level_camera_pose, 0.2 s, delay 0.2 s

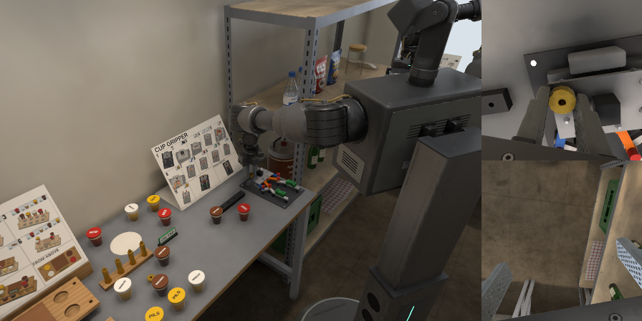R 637 506 1262, 0 100 0, -94 0 34, 110. L 38 917 1264, 0 100 0, 89 0 46, 26. Base. Camera 983, -1 55 83, 100 1 0
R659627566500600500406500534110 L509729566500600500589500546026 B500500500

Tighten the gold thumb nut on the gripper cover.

L509729567500600500588500452014
